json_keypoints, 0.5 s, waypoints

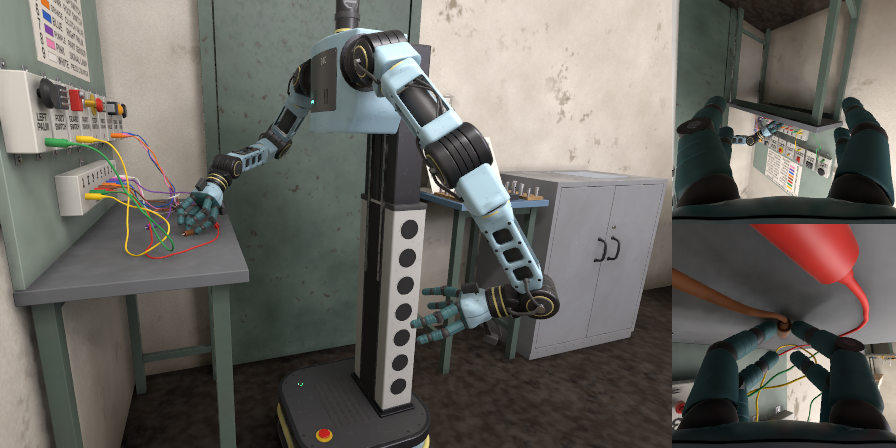R 459 -71 847, 53 54 -65, -71 70 0, 13, tips 18 -14 131, 19 15 130, -19 14 130, -19 -14 130. L 3 365 724, 64 -67 -39, 68 72 -12, 112, tips 19 66 131, 19 -66 131, -19 -66 131, -19 66 131. Base. Camera 467 991 1101, -36 -90 -24, -93 37 2
{"right": {"points": [394.7, -135.3, 925.4, 470.4, -82.1, 847.1, 446.9, -58.9, 847.2], "thumb": [18.4, -14.4, 130.6], "index": [18.6, 14.9, 130.4], "middle": [-18.6, 14.3, 130.2], "ring": [-18.6, -13.8, 130.5]}, "left": {"points": [-73.8, 445.1, 770.4, 47.4, 412.9, 715.6, -42.1, 317.7, 732.0], "thumb": [18.6, 66.0, 131.1], "index": [18.6, -66.1, 131.0], "middle": [-18.6, -66.1, 131.0], "ring": [-18.6, 66.1, 131.1]}, "base": [0.0, 0.0, 0.000]}

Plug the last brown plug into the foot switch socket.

{"right": {"points": [395.9, -133.4, 918.0, 466.1, -76.5, 838.4, 451.9, -62.4, 838.4], "thumb": [18.5, -3.5, 126.0], "index": [18.6, -1.1, 123.7], "middle": [-18.6, -1.3, 124.1], "ring": [-18.6, 2.2, 123.2]}, "left": {"points": [-73.8, 445.2, 770.6, 47.4, 413.0, 715.8, -42.0, 317.7, 732.0], "thumb": [18.6, 66.1, 131.0], "ring": [-18.6, 66.1, 131.0]}}
